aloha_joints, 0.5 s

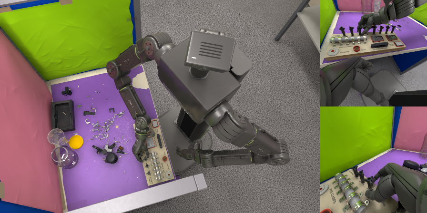R joints 27 32 -92 102 -31 -36 133, 339 50 39, -2 70 -71, 100 4 2, 15, tips 13 21 104, 12 58 105, 5 38 61, -8 34 55, -18 33 50. L joints -48 41 -17 126 45 -42 19, 120 127 41, -48 -49 -73, -88 30 38, 81, tips 13 10 103, 18 -89 104, 3 -90 105, -11 -90 102, -24 -88 86. Torso joints 806. Base. Camera 457 249 1385, -25 -26 -93, -79 61 4
[-0.839, 0.722, -0.303, 2.200, 0.788, -0.737, 0.334, 1.00, 0.013, 0.010, 0.103, 0.018, -0.089, 0.104, 0.003, -0.090, 0.105, -0.011, -0.090, 0.102, -0.024, -0.088, 0.086, 0.478, 0.566, -1.608, 1.785, -0.534, -0.635, 2.326, 0.18, 0.013, 0.021, 0.104, 0.012, 0.058, 0.105, 0.005, 0.038, 0.061, -0.008, 0.034, 0.055, -0.018, 0.033, 0.050, 0.806, 0.000, 0.000, 0.000]

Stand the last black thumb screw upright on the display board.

[-0.838, 0.722, -0.303, 2.200, 0.789, -0.737, 0.334, 1.00, 0.013, 0.010, 0.103, 0.018, -0.089, 0.104, 0.003, -0.090, 0.105, -0.011, -0.090, 0.102, -0.024, -0.088, 0.086, 0.605, 0.646, -1.677, 1.930, -0.371, -0.727, 2.154, 0.17, 0.013, 0.020, 0.104, 0.012, 0.058, 0.105, 0.005, 0.037, 0.062, -0.008, 0.034, 0.055, -0.018, 0.033, 0.050, 0.806, 0.000, 0.000, 0.000]
